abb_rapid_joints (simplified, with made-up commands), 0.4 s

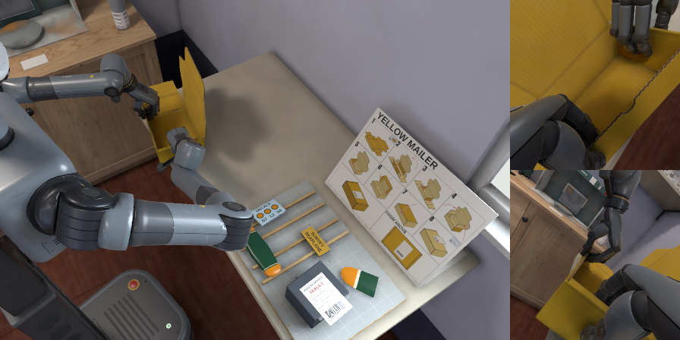R joints 54 43 -93 103 9 -14 54, 469 87 899, 12 27 -96, 36 88 29, 14, tips 17 30 125, 25 61 123, 6 61 124, -14 61 119. L joints 6 57 -26 116 49 -65 5, 486 276 901, -17 14 -97, -82 52 22, 0, tips 16 -38 122, 24 -53 122, 6 -51 122, -13 -48 119. Torso joints 757. Base. Camera 21 -731 2019, 41 42 -81, 71 -70 0
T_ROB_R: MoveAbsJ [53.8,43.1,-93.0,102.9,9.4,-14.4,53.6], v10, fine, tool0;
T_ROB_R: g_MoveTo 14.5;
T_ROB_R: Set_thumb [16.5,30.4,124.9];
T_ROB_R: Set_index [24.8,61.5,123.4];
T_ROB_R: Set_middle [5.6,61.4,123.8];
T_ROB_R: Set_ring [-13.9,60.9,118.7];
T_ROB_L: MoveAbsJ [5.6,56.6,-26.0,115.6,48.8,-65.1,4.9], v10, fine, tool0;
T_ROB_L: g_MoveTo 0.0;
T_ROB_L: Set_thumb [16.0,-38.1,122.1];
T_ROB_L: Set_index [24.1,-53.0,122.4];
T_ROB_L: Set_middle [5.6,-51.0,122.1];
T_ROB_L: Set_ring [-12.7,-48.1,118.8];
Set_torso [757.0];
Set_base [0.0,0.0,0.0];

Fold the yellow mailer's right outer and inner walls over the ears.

T_ROB_R: MoveAbsJ [72.7,38.2,-106.5,103.4,28.5,-21.4,54.3], v200, fine, tool0;
T_ROB_R: g_MoveTo 0.5;
T_ROB_R: Set_thumb [20.7,57.7,115.7];
T_ROB_R: Set_index [24.0,49.7,119.1];
T_ROB_R: Set_middle [5.6,51.2,119.1];
T_ROB_R: Set_ring [-13.1,50.9,114.6];
T_ROB_L: MoveAbsJ [5.7,56.0,-26.9,114.8,48.9,-64.8,4.4], v20, fine, tool0;
T_ROB_L: Set_thumb [21.1,-67.2,108.1];
T_ROB_L: Set_index [23.1,-40.1,116.6];
T_ROB_L: Set_middle [5.6,-46.1,119.7];
T_ROB_L: Set_ring [-12.8,-47.5,118.6];
Set_torso [755.9];
